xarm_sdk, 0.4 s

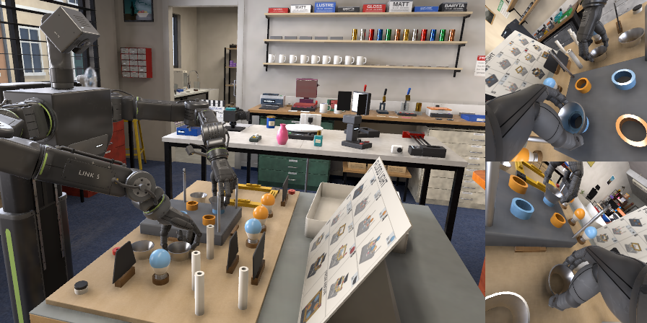R 521 -213 40, 0 0 -100, 76 65 0, 53, tips 13 6 105, 20 72 105, 5 72 105, -9 35 51, -18 34 46. L 552 9 89, -3 1 -100, -64 77 3, 54, tips 13 -6 105, 20 -73 106, 5 -71 105, -8 -34 54, -18 -33 49. Base. Camera 859 -964 476, -23 94 -26, 97 25 3
right.set_servo_cartesian([520.8, -213.4, 40.3, -180.0, 0.0, 130.2])
right.set_gripper_position(561)
right.move_thumb(12.7, 6.1, 105.2)
right.move_index(20.0, 71.7, 105.3)
right.move_middle(5.3, 72.0, 105.4)
right.move_ring(-8.8, 34.8, 50.8)
right.move_little(-18.0, 34.0, 46.1)
left.set_servo_cartesian([551.8, 8.7, 88.5, 178.4, -1.2, -140.0])
left.set_gripper_position(565)
left.move_thumb(12.6, -5.9, 104.5)
left.move_index(19.8, -72.7, 105.6)
left.move_middle(5.3, -71.4, 105.5)
left.move_ring(-8.1, -33.9, 54.2)
left.move_little(-18.2, -33.4, 48.8)
base.move(0.0, 0.0, 0.0)

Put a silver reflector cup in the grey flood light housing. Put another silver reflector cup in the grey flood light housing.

right.set_servo_cartesian([520.7, -213.3, 40.4, -179.9, 0.0, 130.2])
right.set_gripper_position(530)
right.move_thumb(12.7, 7.9, 105.3)
right.move_index(19.7, 70.6, 105.4)
right.move_middle(5.3, 71.0, 105.3)
right.move_ring(-8.5, 34.5, 51.3)
right.move_little(-17.6, 33.9, 46.4)
left.set_servo_cartesian([552.0, 8.5, 74.3, 178.5, -1.1, -140.0])
left.set_gripper_position(541)
left.move_thumb(12.7, -7.7, 104.6)
left.move_index(19.7, -72.3, 105.8)
left.move_middle(5.3, -69.7, 105.3)
left.move_ring(-8.2, -33.8, 53.4)
left.move_little(-18.1, -33.4, 48.9)
base.move(0.0, 0.1, 0.0)
